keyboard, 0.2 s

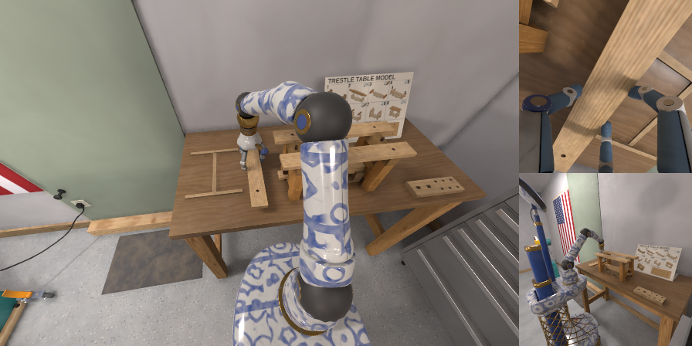R -38 576 540, 0 100 -1, -99 0 -14, 72, tips 0 -45 147, 37 23 147, -37 23 146. Base. Camera 642, 0 77 63, 100 0 0

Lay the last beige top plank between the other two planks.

> a25 r46 w14 e1 x15
